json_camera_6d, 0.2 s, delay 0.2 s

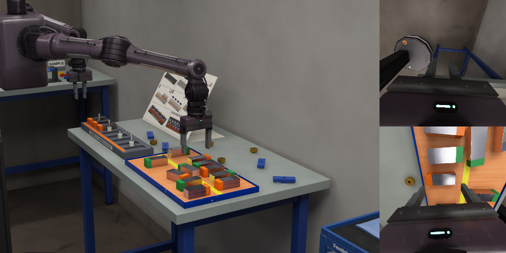R 23 76 2172, 0 96 28, -84 15 -51, 91. L -515 -143 2828, 0 96 28, 87 -14 47, 29. Base. Camera 744, 0 -96 -28
{"right": {"position": [0.023, 0.076, 2.172], "rotation": [0.535, 0.240, -0.810, -0.845, 0.148, -0.514], "gripper": 0.091}, "left": {"position": [-0.515, -0.143, 2.828], "rotation": [-0.488, -0.243, 0.838, 0.873, -0.136, 0.469], "gripper": 0.029}, "base": [0.000, 0.000, 0.000]}

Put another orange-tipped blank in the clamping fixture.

{"right": {"position": [0.035, 0.086, 2.163], "rotation": [0.496, 0.244, -0.834, -0.869, 0.143, -0.474], "gripper": 0.091}, "left": {"position": [-0.515, -0.143, 2.828], "rotation": [-0.488, -0.240, 0.839, 0.873, -0.136, 0.469], "gripper": 0.029}, "base": [0.000, 0.000, 0.000]}
